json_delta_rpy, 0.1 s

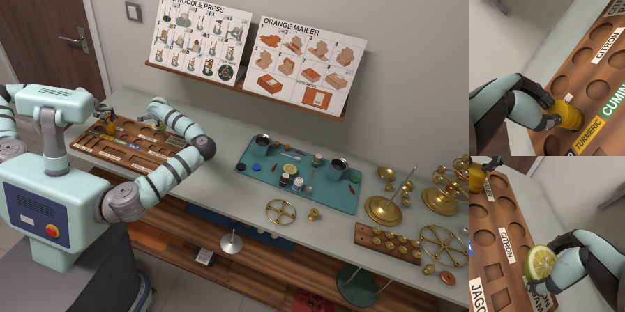R 605 -51 136, 0 0 -100, 87 50 0, 51, tips 13 7 104, 18 71 106, 4 70 106. L 580 206 96, 0 0 -100, -98 19 0, 17, tips 13 -24 104, 18 -53 105, 4 -55 105. Base. Camera -326 -670 1056, 69 18 -70, 34 -94 9

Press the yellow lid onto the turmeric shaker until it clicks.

{"right": {"grip": 0.45}, "left": {"position": {"x": 0.0, "y": -0.1, "z": -0.5}, "grip": 0.22}}
